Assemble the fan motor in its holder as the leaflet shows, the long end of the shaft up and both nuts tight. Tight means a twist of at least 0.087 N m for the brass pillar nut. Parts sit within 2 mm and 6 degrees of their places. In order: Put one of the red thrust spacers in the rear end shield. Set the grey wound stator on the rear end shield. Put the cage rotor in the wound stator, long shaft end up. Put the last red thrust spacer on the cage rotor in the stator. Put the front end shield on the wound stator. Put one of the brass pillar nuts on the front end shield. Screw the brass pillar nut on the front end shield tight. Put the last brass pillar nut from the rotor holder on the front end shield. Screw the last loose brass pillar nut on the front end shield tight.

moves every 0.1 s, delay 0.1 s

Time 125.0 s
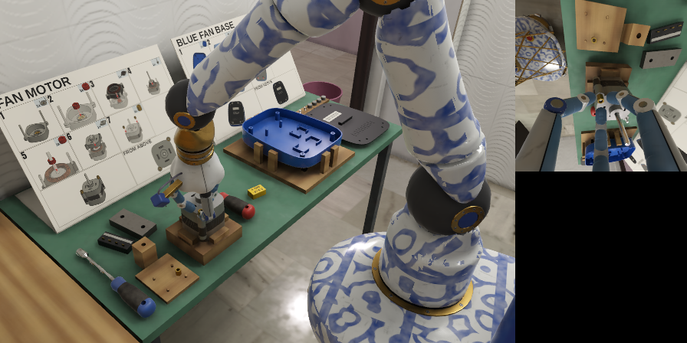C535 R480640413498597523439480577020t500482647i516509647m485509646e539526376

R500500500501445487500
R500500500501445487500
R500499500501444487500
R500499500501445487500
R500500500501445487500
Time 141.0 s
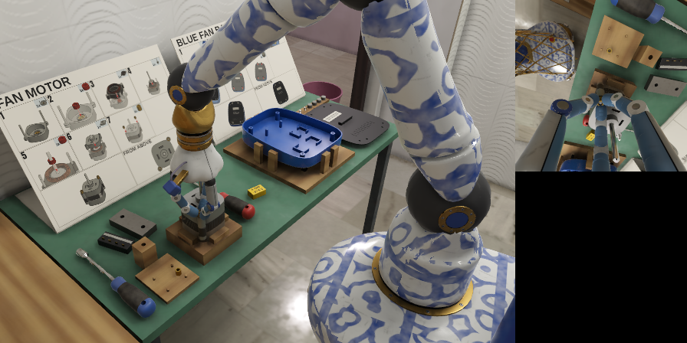C535 R480641413500600500435500576005t500489646i509505646m491506646e535527383

Rt500510495i489494493m511493493
Rt500508496i491495494m509494494
hold
Rm509493494
Rt500512493i485492490m515490490
Rt500518490i478488485m522486484
Rt500518489i478488484m522486483
Ri478488484
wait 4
R500498500
hold
hold
R500498500500504500500
R500498500500508500500
R500498500500508500500t500518490i477489484m521485484
R500498500500506500500
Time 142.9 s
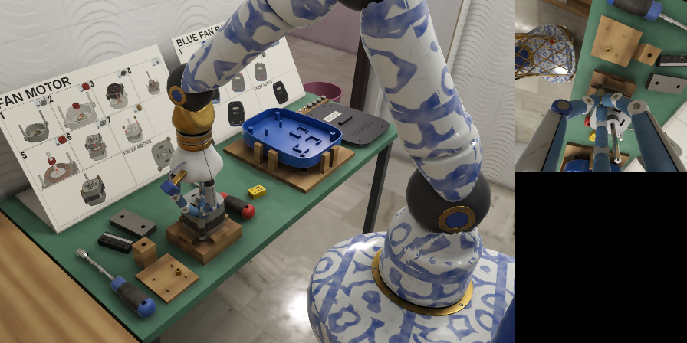C535 R479641413500600500441500580004t500489646i509504646m492506646e535528383

R500498500500505500500t500519489i476488483m522483482
R500498500500505500500t500522487i473487480m525482479
R500499500500505500500t500524485i470486476m527480476
R500499500500504500500t500525483i469485474m528479474
R500498500500503500500
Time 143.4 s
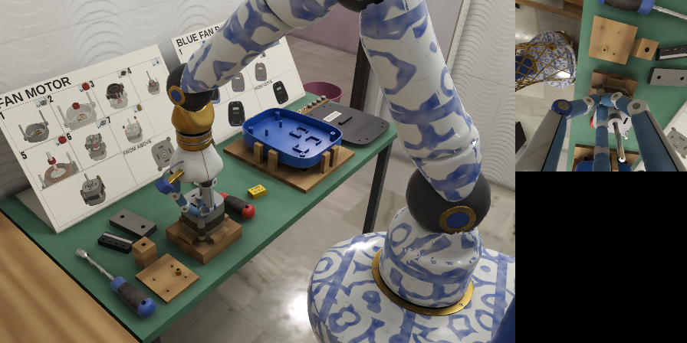C535 R479641413501600500448500586004t500490646i509503646m493506646e535528382

R500498500500503500500t500525484
hold
R500498499500502500500i468487474m526478475
hold
R500498500500502500500
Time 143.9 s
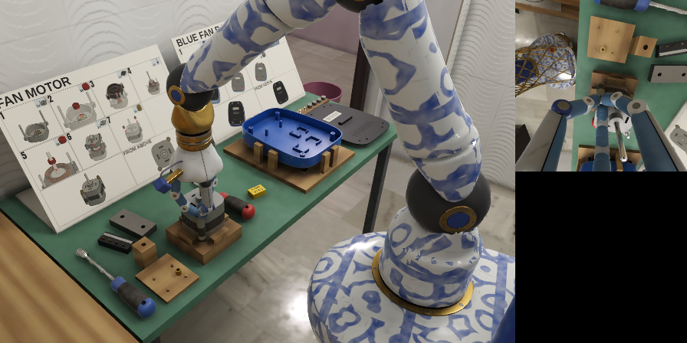C535 R479641413501600500452500588004t500490646i509503646m493506646e535528382

hold
R500498500500502500500
hold
R501498500500502500500
Ri467488474m526477475
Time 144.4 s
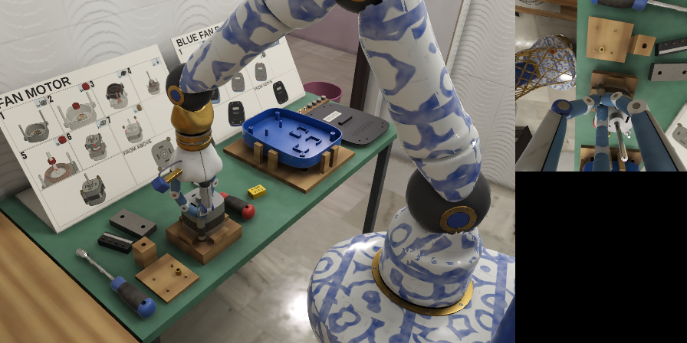C535 R479641413501600500454500589004t500490646i510503646m493506646e535528382

R500498500500502500500
hold
R501498500500502501500
R501498500500502501500t501524484m525476475
R501498500500502500500
